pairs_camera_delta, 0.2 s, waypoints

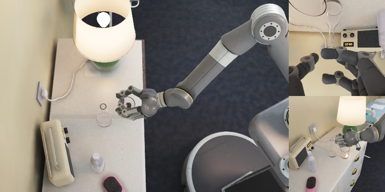R -100 49 1303, -90 19 39, 1 91 -42, 42, tips 0 -57 176, 30 -20 143, 0 8 177, -30 -20 143. Camera 1423, 8 -41 -91

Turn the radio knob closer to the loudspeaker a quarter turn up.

position x=-15 y=+8 z=+15 grip=+1 thumb thumb_x=+0 thumb_y=-1 thumb_z=+0 index index_x=+0 index_y=+0 index_z=+1 middle middle_x=+0 middle_y=+0 middle_z=+0 ring ring_x=+0 ring_y=+0 ring_z=+1
